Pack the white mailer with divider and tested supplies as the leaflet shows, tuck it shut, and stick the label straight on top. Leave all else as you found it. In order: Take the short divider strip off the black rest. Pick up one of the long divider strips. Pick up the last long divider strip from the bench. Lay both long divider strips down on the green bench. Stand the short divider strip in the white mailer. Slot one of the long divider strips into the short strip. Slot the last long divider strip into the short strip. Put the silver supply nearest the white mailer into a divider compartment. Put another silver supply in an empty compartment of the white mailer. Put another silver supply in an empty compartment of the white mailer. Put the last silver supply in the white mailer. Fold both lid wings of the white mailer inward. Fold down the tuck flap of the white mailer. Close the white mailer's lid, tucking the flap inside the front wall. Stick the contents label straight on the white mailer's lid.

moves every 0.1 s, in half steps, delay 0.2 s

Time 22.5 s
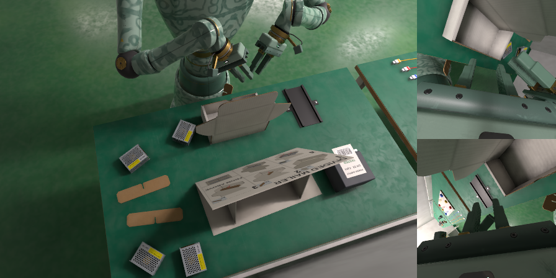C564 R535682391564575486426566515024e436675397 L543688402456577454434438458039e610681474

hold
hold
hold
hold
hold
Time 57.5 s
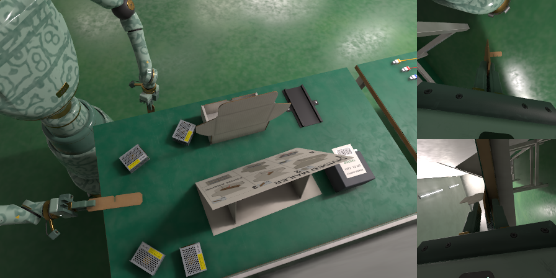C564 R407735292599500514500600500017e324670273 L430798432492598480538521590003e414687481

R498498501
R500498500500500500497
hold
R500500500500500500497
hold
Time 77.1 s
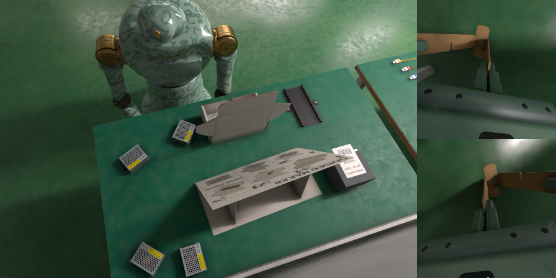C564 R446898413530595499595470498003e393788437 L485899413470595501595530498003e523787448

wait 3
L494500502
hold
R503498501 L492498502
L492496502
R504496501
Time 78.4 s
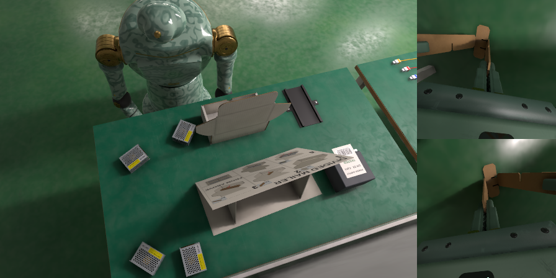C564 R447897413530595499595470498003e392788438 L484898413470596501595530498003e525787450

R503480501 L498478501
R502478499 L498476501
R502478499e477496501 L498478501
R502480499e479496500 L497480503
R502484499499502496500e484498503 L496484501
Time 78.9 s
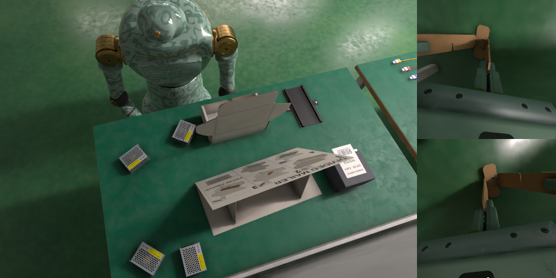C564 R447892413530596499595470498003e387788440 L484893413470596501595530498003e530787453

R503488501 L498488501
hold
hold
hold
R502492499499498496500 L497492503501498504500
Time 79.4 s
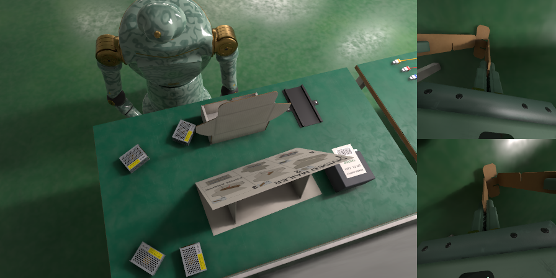C564 R447889413530595499595470497003e385788440 L484890413470595501595530498003e532787455

R501482497499496496500 L497482503501496502500
R503468495499494496500 L497468505501494502500
R503458495501492496500 L499458504501492504500e534494523
R502452493501492496500 L500450506499490504500e537492524
R502448493499492498500 L498448507501490504500e532492528
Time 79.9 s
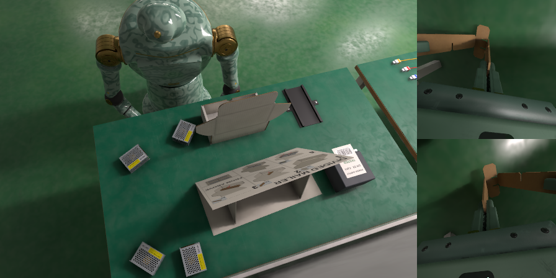C564 R447884412530595500595470501003e383787441 L484885414471596499596529501003e534787458

R502446493499490498500 L498448507501490504500
R500450494499490496500 L498450507501490504500
R502450493499490496500 L498450507499490503500
R503454495501490496500 L498454507501492502500
R501466496 L499466504501494504500
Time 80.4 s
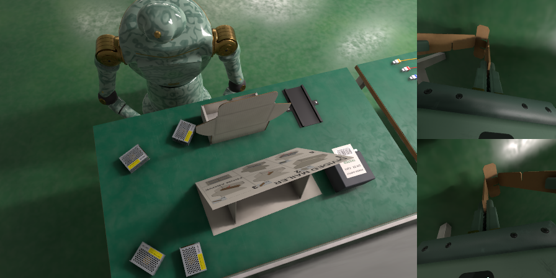C564 R447871411530595503595470509003e375785440 L484871415470595497595530510003e542786465

R501478496499496498500 L499478503501496504500
R501488497 L498488501
hold
hold
hold
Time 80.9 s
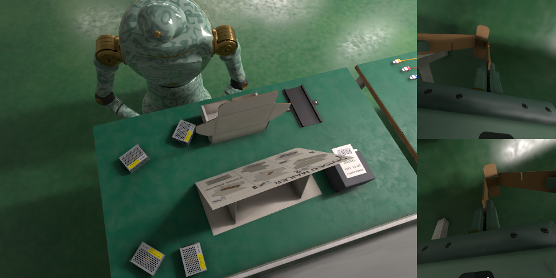C564 R447864410530595505594470514003e372784438 L484865416470595495594530514003e545785468

R504490501 L496492501
R505478503 L494482500
R507464502 L494468500
R507454502 L491456499
R507450502 L494450500
R505448503e483492493 L496448501
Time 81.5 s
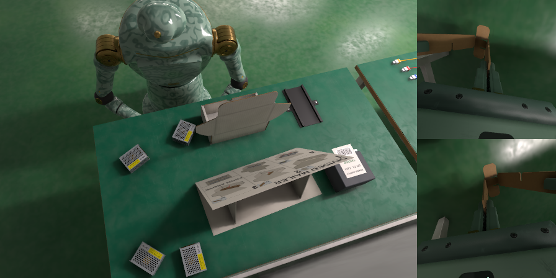C564 R448859410529596504595470514003e371783439 L483860416471596496594530514003e545784469

R504446501 L496448501499500504500
R502446499 L496448499
R504448501 L498448501
R504454501 L498452501
R503464501 L496464501
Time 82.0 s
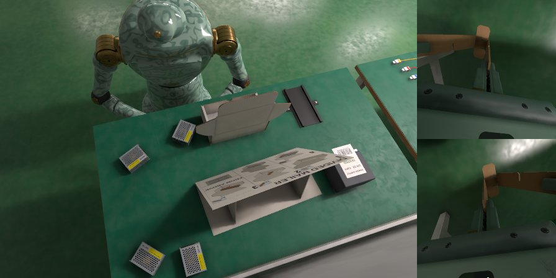C564 R448846410529596504595471514003e368782438 L482848416471595495594530515003e548783470

R503476501 L496476499
R502486499 L496486499
hold
hold
hold
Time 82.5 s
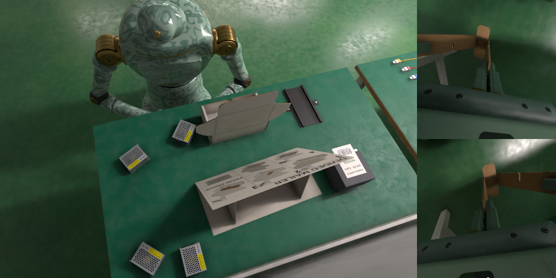C564 R448838410529596504595471514003e366781437 L482840416471595495594530515003e549783470

B499503501
B496511505
R505498503 L498498501 B492522510
B487533514
B484542518
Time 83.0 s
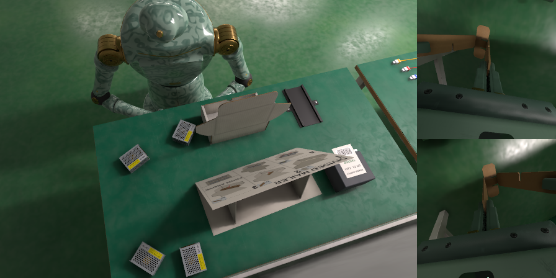C564 R451838412529595505594470515003e368781437 L486840418471596495594530515003e551783472

B481549521
B480552522
B480551522
B482548521
B484543518
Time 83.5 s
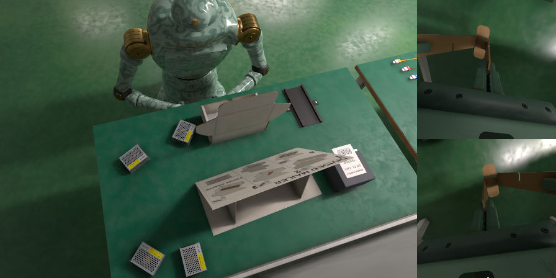C564 R481838426529596507593471522003e395781444 L515840434471595493593530522003e574783491

B487535515
B491524511
B495513505
hold
hold
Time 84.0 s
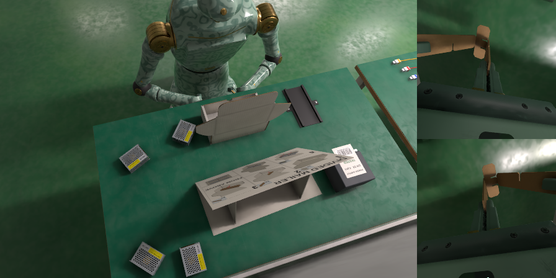C564 R503838438528596508592471527003e418781452 L536840448471595491591530528003e594783511

hold
hold
R500498500500500500500 L500498500500500500500
R500496500 L500496500
R500488500499500498500e500490508 L499486498e497490505
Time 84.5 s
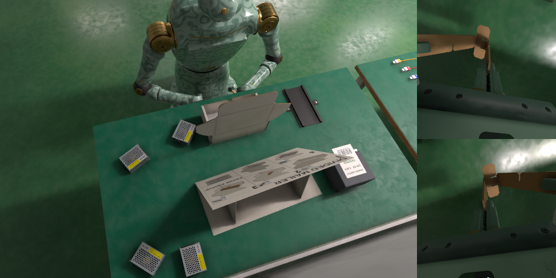C564 R503838438528596508592471527003e419781453 L536840448472596492591529528003e595783511

R500476500e500478513 L499474498e494478508
R502464499e502466512 L498464501498500501500e492466509
R502456499499500498500e501460510 L500458500e494460508
R502446499e499458511 L500448500499500503500e496458508
R501446502e499458509 L498446501499500503500e495458506
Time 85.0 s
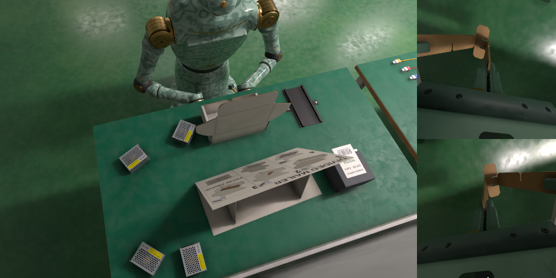C564 R503832438528596508592471527003e419777455 L537833448473596491592529527003e593779512

R501452502e500458508 L498452501e495458506
R503458501e500456506 L497458499e497458503
R503458501e500456506 L497458499e497458503
R503456501e500456506 L497456499e497456503
R501458502e498456507 L498460501e497456505
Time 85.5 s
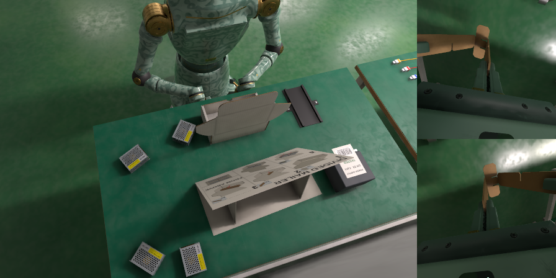C564 R503819438527596507592472528003e420766457 L537820448473596491592529527003e592767513

R501458502e498456507 L498458501e497456505
R501458502e498456507 L498456501e497456505
R501456502e499454504 L498456501e497456505
R501458502e499454504 L498458501e497456505
R503458501e500456506 L500460500e499456504
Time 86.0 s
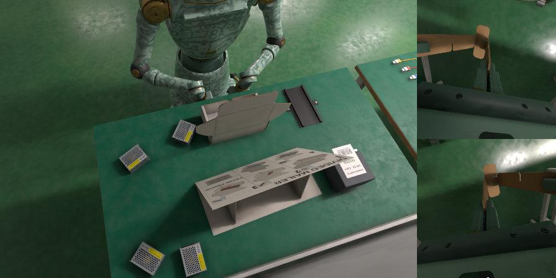C564 R503807438527596507592472527003e420754458 L537809448473596491592529527003e591756514

R503460501e500456506 L499462503e499456504
R501460502e500456506 L498460501e497456503
R501458502e499454504 L498458501e497456503
R501458504501500497500e499454504 L498458501e499456503
R501460504e499456504 L499460503501500502500e499456503
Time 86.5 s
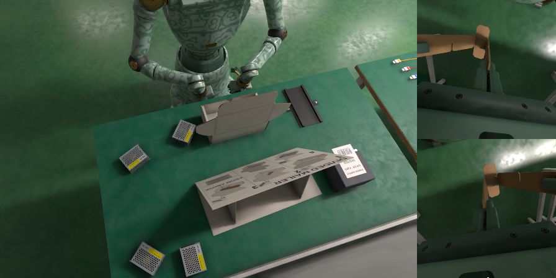C564 R503796438527596507592472527003e421742460 L537798448473596491592529528003e590744515

R501468504e502458506 L499466503e497456503
R501478502e502462508 L496476501e495462504
R501488502501500497500e501478504 Le497478503
Re498494501
R500500500501500497500
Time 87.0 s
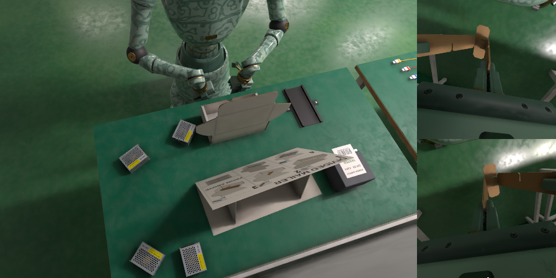C564 R503788438528596508592471527003e422730461 L537790448473596491592528528003e589732515

hold
hold
R503496501
R503492501 L498494501
R503488501 L498488501
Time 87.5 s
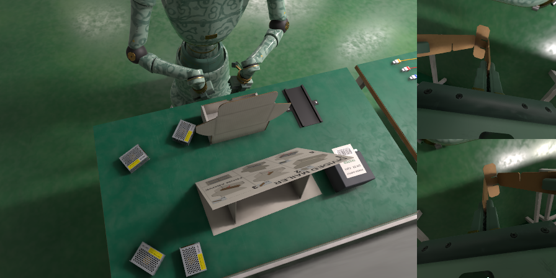C564 R503788438528596508592471527003e421730461 L536790448473596492592528528003e589731515

R503480501 L496480499
R504476501 L496476499
R504480501 L496478499
R505484503 L496484499
hold
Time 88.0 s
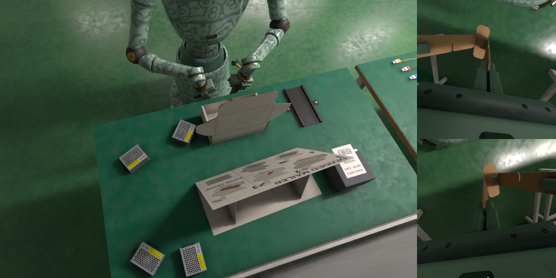C564 R503785438527596508592472527003e421729460 L536786448473596491592528528003e589731515

R503496501
L498498501499500504500
hold
hold
R503496501
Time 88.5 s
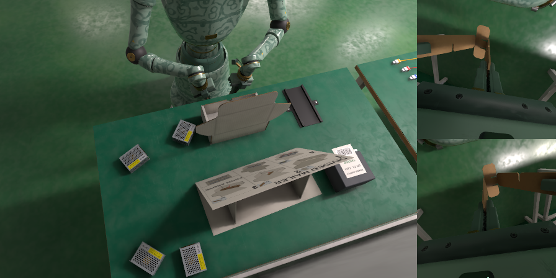C564 R503783438527596508592472527003e421729460 L536785448473596492592528528003e589731514

R503490501 L497492499
R503482501e498482501 L497482499e502480499
R502470499e498466501 L497470499e503464501
R503458501e498454501 L496460501e501454504
R503452501e498452501 L496452501e503452503
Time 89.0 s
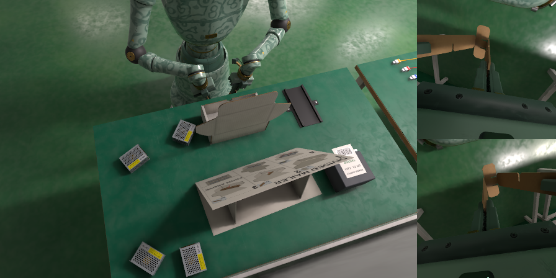C564 R503781438527596508592472527003e421728459 L536782448473596492592528528003e590730514

R503446501e497450499 L497444499499502503500e504450501
R503450503501500496500e498452501 L498450501e503452503
R503454503e499454503 L498454501e501454504
R503460501e499456504 L496460501e501454504
R503460501e501456504 L496460501e501454504
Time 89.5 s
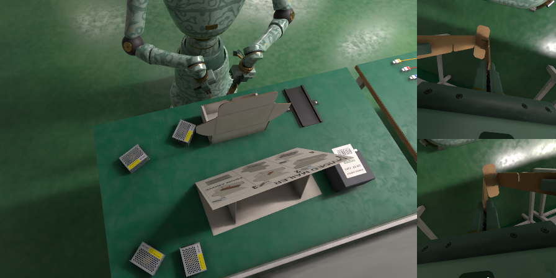C564 R503767438527596507592472527003e421715459 L536769448473596491592528527003e590717514

R503456501e501454504 L498458501e500454506
R503454503e499454504 L498456501e499454504
R503460501e499454504 L496460501e499454504
R503460501e501454504 L496460501e499454504
R503458501e501454502 L496458501e499454504
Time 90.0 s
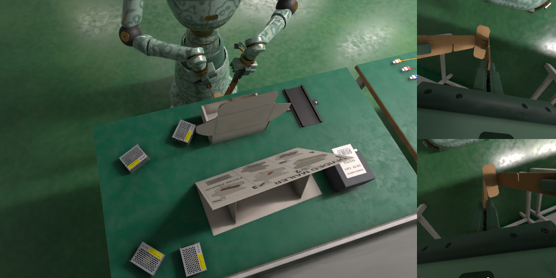C564 R503756438527596507592472527003e421702460 L536757448473596491592528527003e590704514

R503458501e499454503 L496458501e499454504
R503456501e499454503 L496458501e501454504
R503458501e499456504 L496458501e501454504
R503460503501500497500e499456504 L498460501e499456504
R501462504e499456504 L498460501e499456504
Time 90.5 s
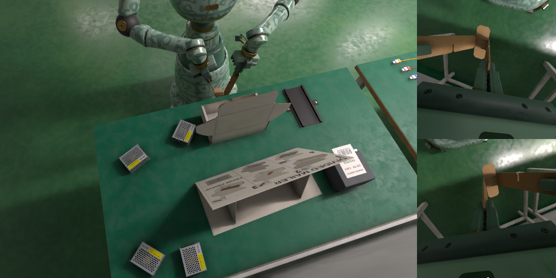C564 R503745438527596507592472527003e422689460 L536746448474596491592528527003e589691514

R501460502e499456503 L496458501e501454502
R503462501e499456503 L496462501499500504500e501456502
R503470501e501458504 L496472501e497458503
R503480503e500470506 L498482501e499468503
Re499486503
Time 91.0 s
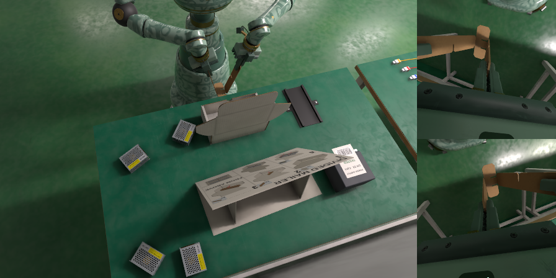C564 R503735438527596508592472527003e422677460 L536736448473596491592528528003e589679514

hold
hold
L496496501
hold
hold
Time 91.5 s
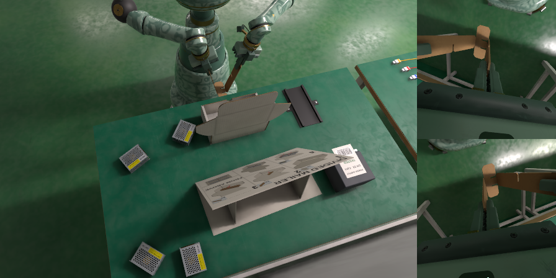C564 R503733438527596508592472527003e423673461 L536735448473596491592528528003e589675514

R503492501 L497492499
R503482501e498482501 L497482499e504480499
R503470501e498466501 L498468501e502466499
R503460501e499456503 L498458501e501456502
R501454502e498454501 L496452501e503454501
